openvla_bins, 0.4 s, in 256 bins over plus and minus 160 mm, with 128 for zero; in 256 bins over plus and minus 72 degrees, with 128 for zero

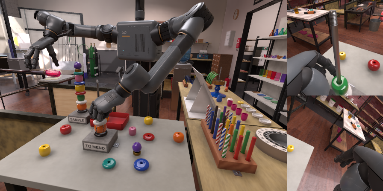R -475 -148 718, -3 95 31, -43 27 -86, 96, tips 17 -13 122, 29 106 123, 6 107 125, -18 107 121. L -173 80 594, -31 69 65, 72 -27 64, 25, tips 17 -16 124, 26 -71 125, 6 -44 75, -13 -41 67. Camera 401, 3 -95 -31

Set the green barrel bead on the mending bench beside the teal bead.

128 128 128 128 128 128 255 128 128 128 128 128 128 128 128 128 128 128 128 128 128 128 128 128 128 48 128 123 128 128 125 128 128 128 128 128 128 128
